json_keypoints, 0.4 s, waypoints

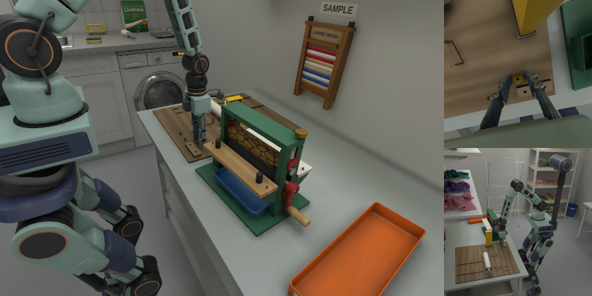R 431 86 31, 1 0 -100, 0 -100 0, 40. Base. Camera 121 -639 519, 41 72 -56, 88 -48 1
{"arm": {"points": [430.0, 85.2, 150.7, 430.8, 115.9, 30.9, 430.5, 55.8, 30.6]}, "base": [0.0, 0.0, 0.000]}

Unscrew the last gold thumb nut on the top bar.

{"arm": {"points": [427.6, 51.4, 271.0, 440.0, 78.8, 151.0, 414.9, 24.2, 151.0]}, "base": [0.0, 0.2, 0.001]}
